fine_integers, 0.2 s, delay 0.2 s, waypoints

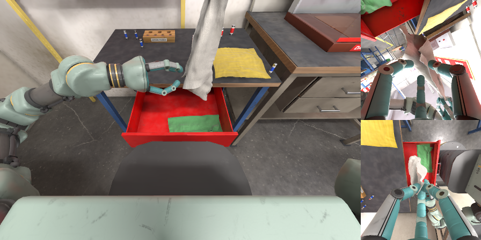R 457 -85 1146, 0 0 -100, -87 50 0, 0, tips 0 -9 148, 5 5 149, -5 5 148. L 442 9 946, 33 -92 -21, 94 34 0, 36, tips 0 26 146, 22 -13 146, -22 -13 146. Base. Head 0 55. Camera 105 -7 1186, 56 0 -83, 0 -100 -1
45738,-8457,114553,15683,-27178,4,0,0,-871,14845,535,514,14856,-506,452,14801,44242,893,94560,10751,15241,-8710,3551,0,2594,14641,2238,-1284,14636,-2209,-1279,14631,0,0,0,-16,9609

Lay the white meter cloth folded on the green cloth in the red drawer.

45824,-8525,114633,15679,-27179,-1,1620,0,1066,13794,-1669,-947,13167,1584,-915,13224,45637,-1909,93960,10766,15354,-8702,3598,0,2616,14647,2287,-1343,14667,-2246,-1287,14643,-92,42,3,-13,9608
